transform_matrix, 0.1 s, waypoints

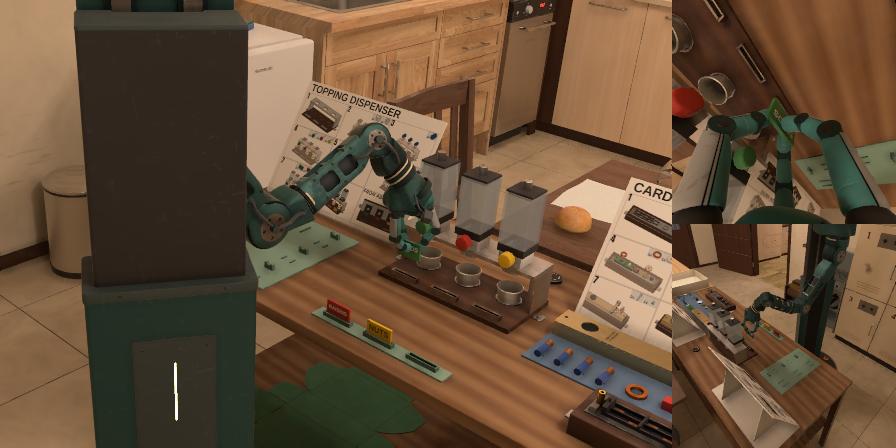R 237 -502 109, 9 -14 -99, 45 89 -8, 15, tips 0 -21 152, 5 3 149, -19 11 153. Base. Camera -1192 82 883, 86 -26 -43, -26 -96 6
matrix: -0.887 0.453 0.092 0.237 0.438 0.888 -0.141 -0.502 -0.146 -0.085 -0.986 0.109; gripper: 0.015; thumb: 0.000 -0.021 0.152; index: 0.005 0.003 0.149; middle: -0.019 0.011 0.153
base: 0.000 0.000 0.000

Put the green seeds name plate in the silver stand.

matrix: -0.882 0.461 0.100 0.259 0.446 0.883 -0.144 -0.509 -0.155 -0.083 -0.984 0.096; gripper: 0.002; thumb: 0.000 -0.016 0.150; index: -0.008 -0.005 0.139; middle: -0.013 0.007 0.150
